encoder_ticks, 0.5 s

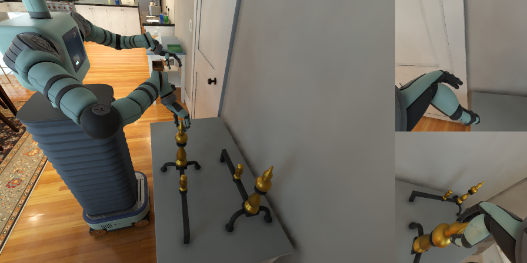R joints 48 59 -55 115 81 -127 150, 455 -286 1081, 0 0 -100, 67 -74 0, 24, tips 11 20 104, 18 57 105, 3 56 105. L joints 32 58 -31 121 55 -79 124, 500 201 1158, 32 -56 -76, -87 -50 0, 69, tips 13 1 104, 18 -81 106, 3 -80 106. Torso joints 425. Base. Camera 350 -865 1552, 22 73 -64, 97 -24 6
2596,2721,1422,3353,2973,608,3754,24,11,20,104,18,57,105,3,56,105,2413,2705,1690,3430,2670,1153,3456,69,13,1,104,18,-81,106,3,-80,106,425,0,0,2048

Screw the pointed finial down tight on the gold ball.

2539,2777,1465,3397,2845,816,3460,35,11,15,104,18,64,105,3,64,105,2413,2706,1691,3432,2670,1152,3458,70,13,2,104,18,-81,106,3,-81,106,425,0,0,2048
